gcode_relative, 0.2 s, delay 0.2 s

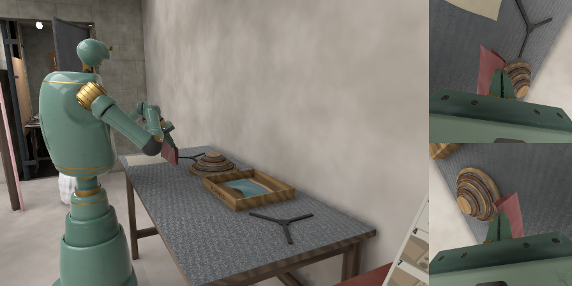R 436 -74 183, 49 0 -87, -87 0 -49, 2. L 436 123 184, 49 1 -87, 87 0 49, 2. Base. Camera -25 -1593 540, 41 88 -22, 90 -43 -1

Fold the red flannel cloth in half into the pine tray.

T1 G91 G1 X10.1 Y-9.0 Z4.3 A-0.2 B-2.4 C0.0 S1.3
T2 G91 G1 X9.6 Y-8.4 Z5.2 A0.2 B-2.3 C0.3 S1.7
